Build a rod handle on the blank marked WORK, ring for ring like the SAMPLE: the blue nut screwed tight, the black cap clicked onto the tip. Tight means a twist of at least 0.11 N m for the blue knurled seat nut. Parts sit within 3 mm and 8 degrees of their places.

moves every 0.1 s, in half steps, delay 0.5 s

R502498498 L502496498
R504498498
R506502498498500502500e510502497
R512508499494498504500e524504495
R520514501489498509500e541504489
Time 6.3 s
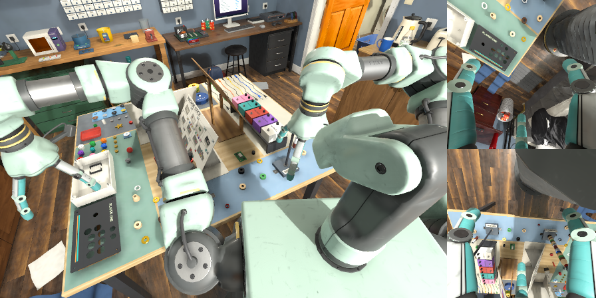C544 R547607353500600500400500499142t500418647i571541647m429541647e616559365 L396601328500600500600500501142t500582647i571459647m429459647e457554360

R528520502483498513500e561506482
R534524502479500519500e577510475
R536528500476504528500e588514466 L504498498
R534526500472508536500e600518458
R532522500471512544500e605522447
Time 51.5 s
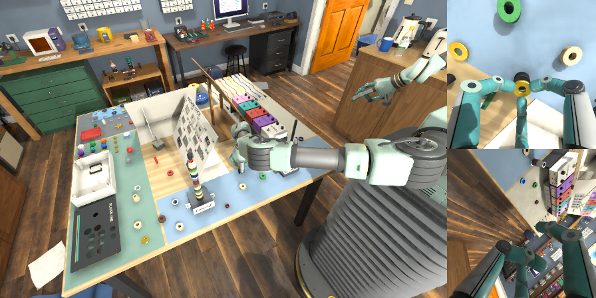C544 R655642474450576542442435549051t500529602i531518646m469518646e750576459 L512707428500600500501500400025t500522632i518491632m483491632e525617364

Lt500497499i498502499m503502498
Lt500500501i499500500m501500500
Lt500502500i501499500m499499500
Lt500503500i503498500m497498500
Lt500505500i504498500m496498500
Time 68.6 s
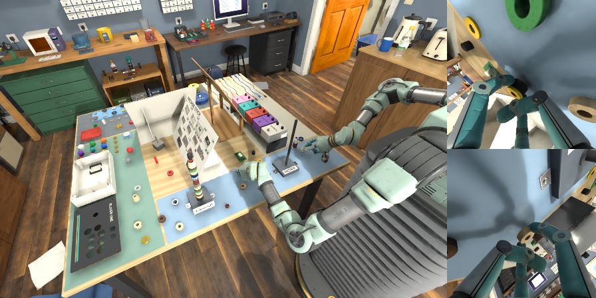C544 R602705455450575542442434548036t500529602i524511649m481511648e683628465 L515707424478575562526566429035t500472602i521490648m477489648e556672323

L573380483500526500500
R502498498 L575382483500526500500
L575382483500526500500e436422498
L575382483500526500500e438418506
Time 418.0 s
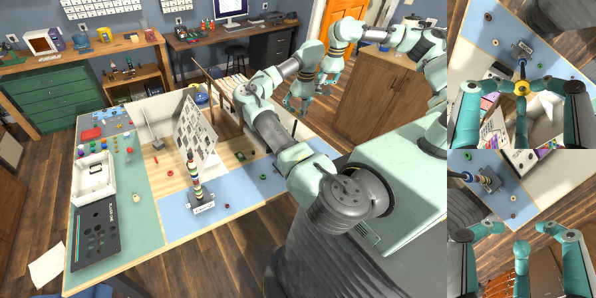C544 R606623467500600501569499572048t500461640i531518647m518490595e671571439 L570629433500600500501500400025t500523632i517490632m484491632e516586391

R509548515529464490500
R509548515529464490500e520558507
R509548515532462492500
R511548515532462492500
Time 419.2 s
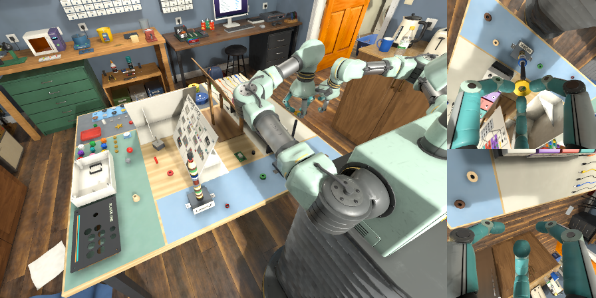C544 R611646477499588548516453587048t500461640i531518647m518490595e681593441 L570629433500600500501500400025t500523632i517490632m484491632e516586391

R488530473531462490500
R484524463529464490500
R481522457530464492500 Lm504502497
R477518451530464492500
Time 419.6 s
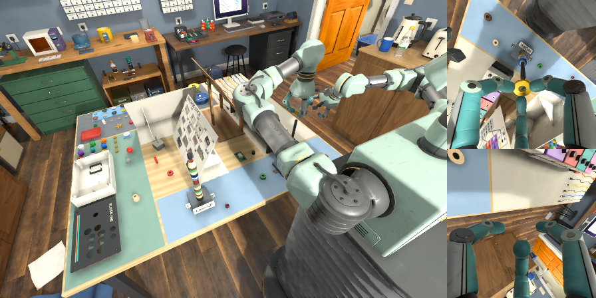C544 R612654479492578561495438578048t500461640i531518647m518490595e686602440 L570629433500600500501500400025t500523632i517490632m484491632e516586391

R477518449530462492500
R477516449529462490500
R477518449529462490500
R477518449531464490500
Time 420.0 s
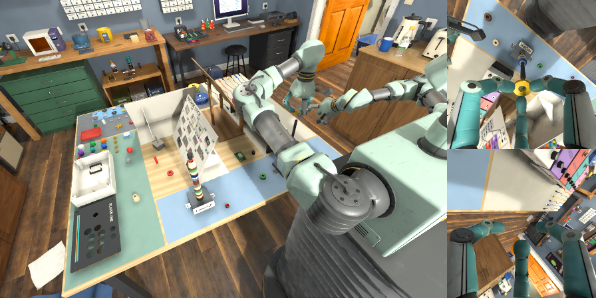C544 R610659475481567572475426563048t500461640i531518647m518490595e690610437 L570629433500600500501500400025t500523632i517490632m484491632e516586391

R477518449532464492500
R477516447530464492500e505522492
R477516449530462492500
R477516449529462490500
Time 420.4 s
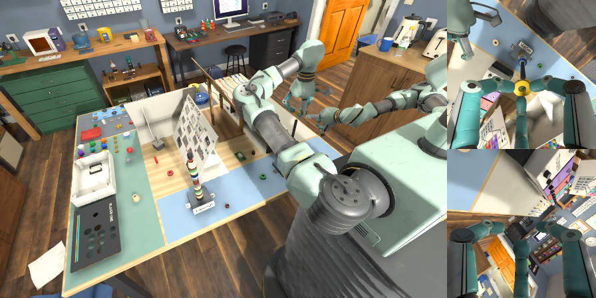C544 R605662467468555577460419542048t500461640i531518647m518490595e692616435 L570629433500600500501500400025t500523632i517490632m484490632e516586391

R477518449529462490500
R475518451529462490500
R475518451530462492500e498506498
R475518451530462492500
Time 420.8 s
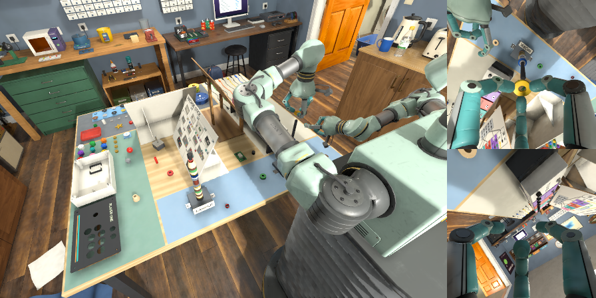C544 R601665459454543577449416517048t500461640i531518647m518490595e693622433 L570629433500600500501500400025t500523632i517490632m484490632e516586391

R477516451532464492500
R477516451531464490500
R477516451529464490500
R475516451529462490500
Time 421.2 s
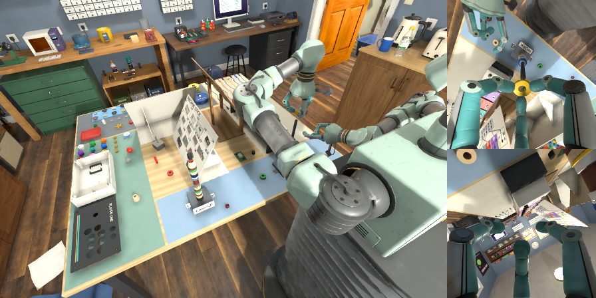C544 R596669450437532571443419486048t500461640i531518647m518490595e694626432 L570629433500600500501500400025t500523632i517490632m484490632e516586391

R475516451530462492500e496506500
R475516453530462492500e498508498
R477516453529464490500e504512494
R479514457527466490500e500508496
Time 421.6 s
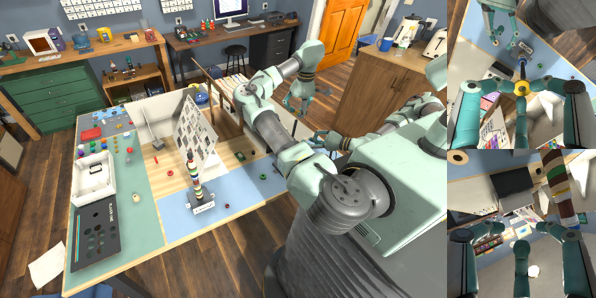C544 R593672442426525562444426463048t500461640i531518647m518490595e694627432 L570629433500600500501500400025t500523632i517490632m484490632e516586391

R482512461524470493500e500508496
R484510471518476495500e500506498
R485506479514482495500e496508498
R475502492e484506507
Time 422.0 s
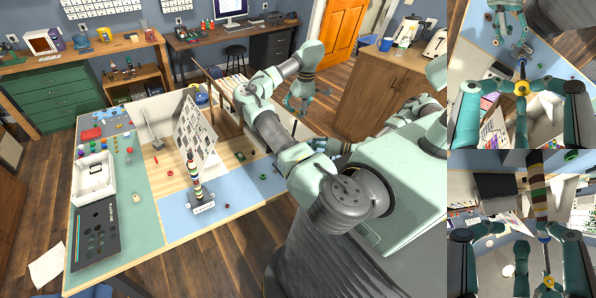C544 R588675434414519548452437439048t500461640i531518647m518490595e693628432 L570629433500600500501500400025t500523632i517490632m484490632e516586391

R460498504
R445496513
R437496518
R441496520
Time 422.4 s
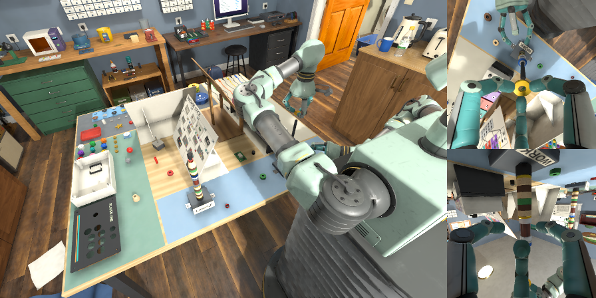C544 R585677428408517536461448424048t500461640i531518647m518490595e693630431 L570629433500600500501500400025t500523632i517490632m484490632e516586391

R451496515
R469496510
hold
hold
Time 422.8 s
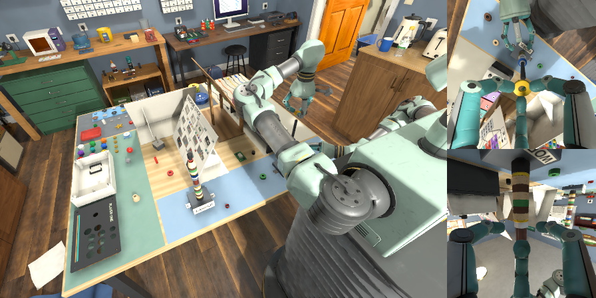C544 R577677429407517533463450422048t500461640i531518647m518490595e687632433 L570629433500600500501500400025t500523632i517490632m484490632e516586391

hold
Ri492495500
Rt500519498i492495503
Rt500521498i492495502
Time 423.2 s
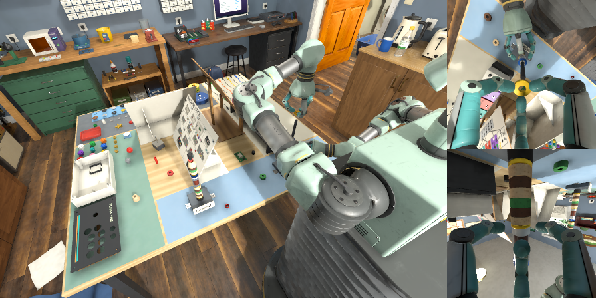C544 R570677432407517533463450422048t500461640i531518647m518490595e681632435 L570629433500600500501500400025t500523632i517490632m484490632e516586391

Rt500519498i491495501
R500498496i488493498
Rt500513494i487493498
Rt500514493i486491496
Rt500515493
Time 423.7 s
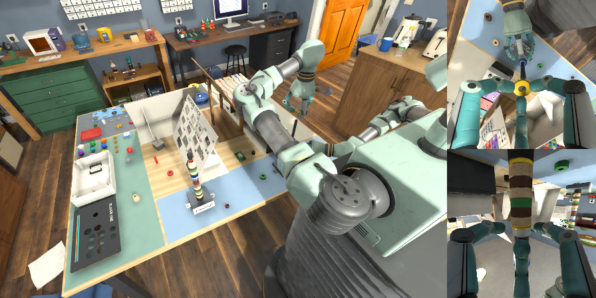C544 R570677432407517533463450422036t500471640i525515649m518490595e681632435 L570629433500600500501500400025t500523632i517490632m484490632e516586391

Rt500515492
hold
hold
R495478490t500513493e494486506 L498512492
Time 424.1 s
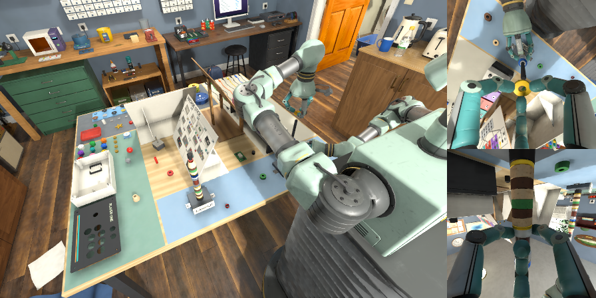C544 R570678432407517534462451422027t500480640i520513650m518490595e681632435 L570629433500600500501500400025t500523632i517490632m484490632e516586391

R495462490e499476510 L495528490
R495448490500498502500e501468512 L495538490502502500500
R495446490 L496536492
R495446490 L498530494
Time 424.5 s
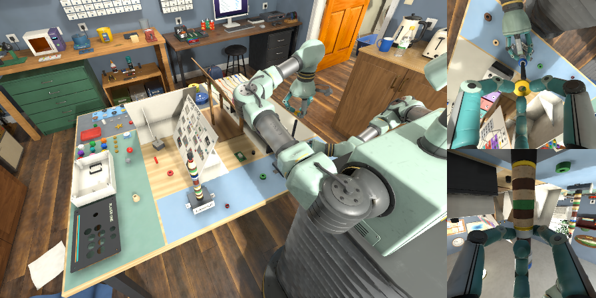C544 R571678433408518534462451422026t500482639i519515651m518490595e681632435 L570629433500600500501500400025t500523632i517490632m484490632e516586391

R495448490 L500526494
R495462490 L500532496
L498540496
Re498496502 L498548496e504552504
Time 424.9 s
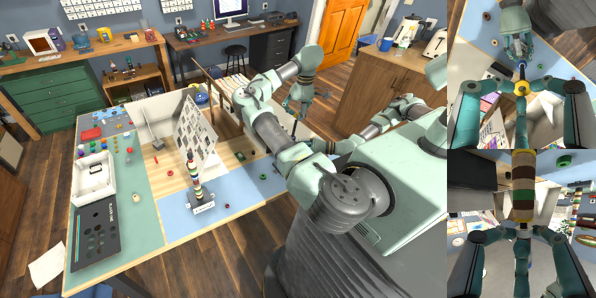C544 R571674433408518534462451422026t500482640i519515651m518490595e681629436 L570633433500600500501500400025t500523632i517490632m484490632e515590391

L498550496e506554504
L498544496e502550500
L498534496m504503498e506538502
L498520496500500500500i494503497
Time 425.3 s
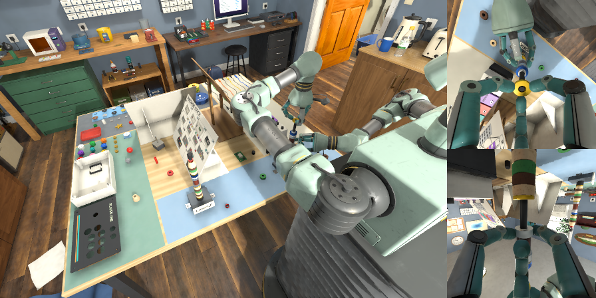C544 R571666433407517534462451422026t500482640i519515651m518490595e683625437 L570639433500600500500500400025t500523632i517490632m484490632e514594391

hold
Li493503496m505503497
Lt500495498i493504496m505504497
Lm506504497
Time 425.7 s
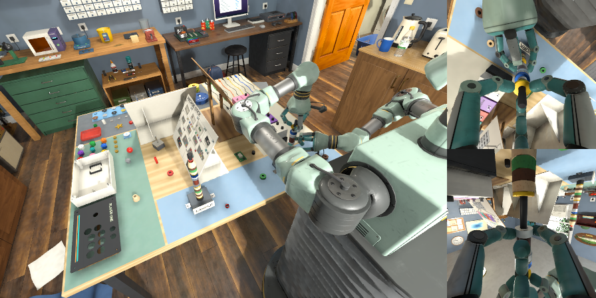C544 R571666433407517534462451422026t500482640i519515651m518490595e683624437 L570647433500600500500500400025t500523632i518490632m484490632e514602391

Lt500496498i494503497m504503498
Lt500499499i498501499m501501499
Lt500501500i501500500m499500500
Lt500502500i502499500m498499500
Lt500504500i503498500m496498500
Lt500505500i504497500m496497500
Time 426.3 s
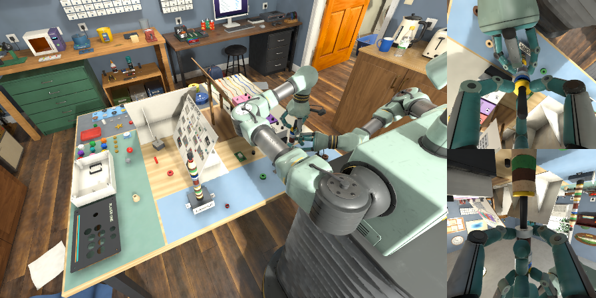C544 R571666433407517534462451422026t500482640i519515651m518490595e683624437 L570650433500600500500500400025t500523632i518490632m484491632e514605391

Lt500506500i507496500m492495500
L500496494t500504500
hold
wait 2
R493506490 L498480496
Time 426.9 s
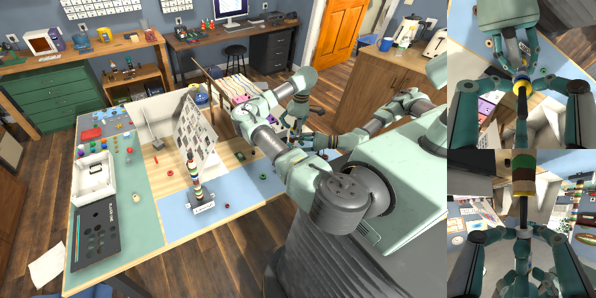C544 R571666433407517534462451422026t500482640i519515651m518490595e683624437 L570650433500600500500500400034t500528632i521488632m480488632e514605391

R493520490 L498462496
R495532490 L498438496
R495538490 L498424496
R495540490 L498418496e508438502
R495540490 L500420496e512440501
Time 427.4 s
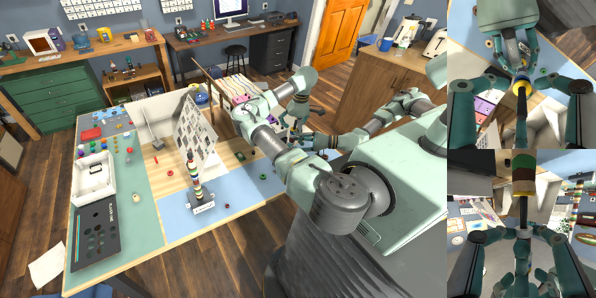C544 R571666433407517534462451422026t500482640i519515651m518490595e683624437 L570650433500600500500500400044t500531632i526485632m475485632e514605391

R495538488 L500432496e510452499
R495534488 L498444496e512460501
R495522488 L498464496
hold
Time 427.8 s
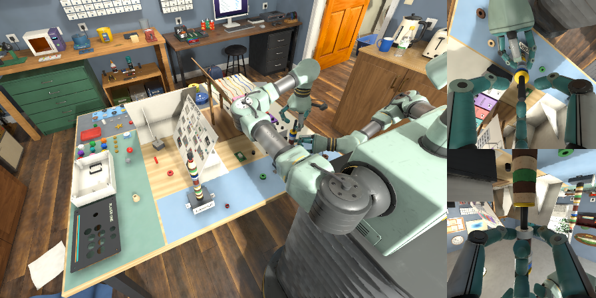C544 R571670433407517534462451421026t500483639i519516651m518490595e682628436 L570642433500600500500500400044t500531632i526485632m474485632e514597391

hold
hold
hold
hold
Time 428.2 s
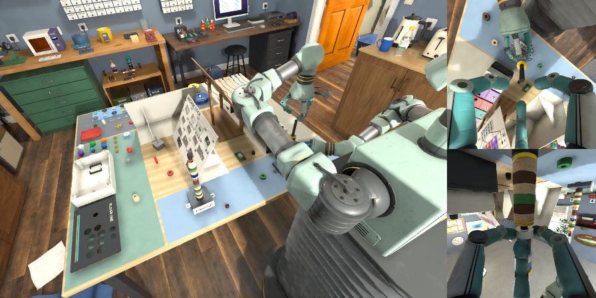C544 R571677433407516534463451421026t500483639i519516651m518490595e681632435 L570630433500600500500500400044t500531632i526485632m474485632e515587391

hold
L496498494
hold
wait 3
Rt500483502i511506501
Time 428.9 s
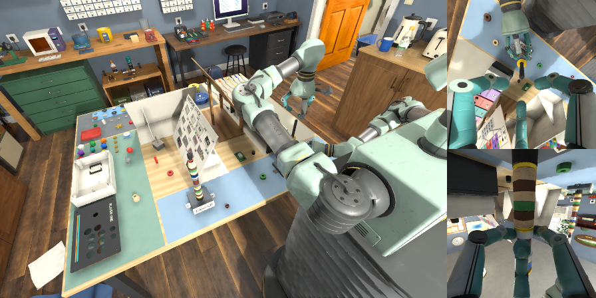C544 R571678433407517534462451421026t500483639i519516651m518490595e681633435 L570628433500600500500500400044t500531632i526485632m474485632e515586391

Rt500481504i509502499
Rt500484501i511500498
Rt500485500i509502498
Rt500489500i505501497
Rt500495501i501501498
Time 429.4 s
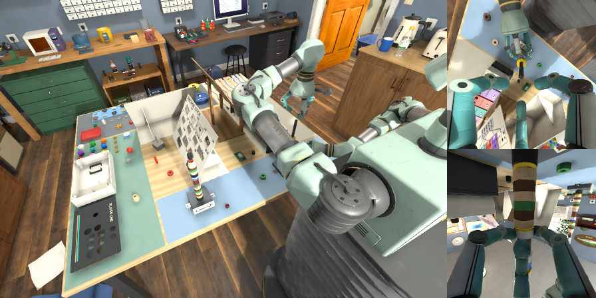C544 R571678433407517534463451421027t500481639i519516651m518490595e681633435 L569628432500600500500500400044t500531632i526485632m474485632e515586390

Rt500501500i500500498
hold
Rt500502499
Rt500502499
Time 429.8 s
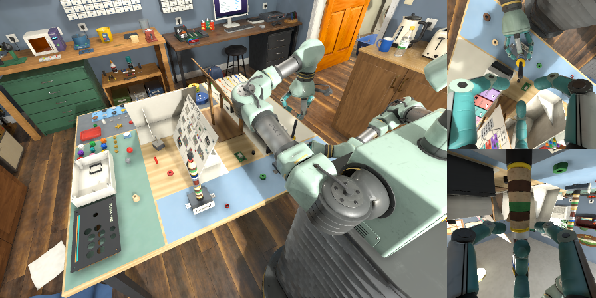C544 R570678432407517533463450421048t500460641i531518649m518490595e681633435 L569628432500600500500500400044t500531632i526485632m474485632e515586390

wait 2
R516498493
R533498486e524490495
R553498479
R563496474
R559498476
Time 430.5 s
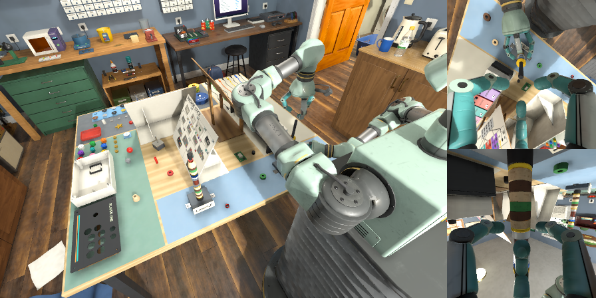C544 R570678432407517533463450421048t500460641i531518647m518490595e681633435 L569628432500600500500500400044t500531632i526485632m474485632e515586391

R549498479
R529498486
hold
R502498496
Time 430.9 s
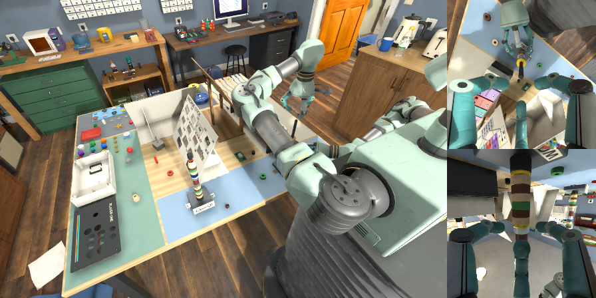C544 R578678429407517533463450421048t500461641i531518647m518490595e687632433 L569628432500600500500500400044t500531632i526485632m474485632e515586391

hold
hold
Rm499500509
Rt500513498m495503514
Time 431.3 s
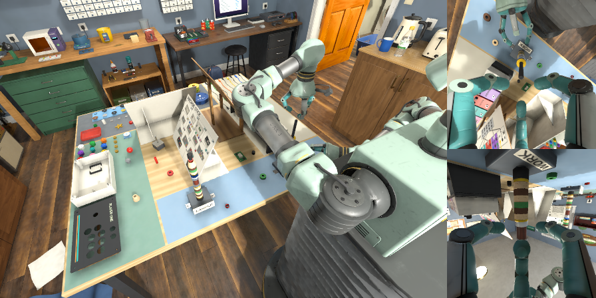C544 R584679427407517533463450421048t500461641i531518647m518490595e693631430 L569628432500600500500500400044t500531632i526485632m474485632e515586391

Rm493504515
Rm492505515
Rm490505515
Rm489506514
Rm488507513
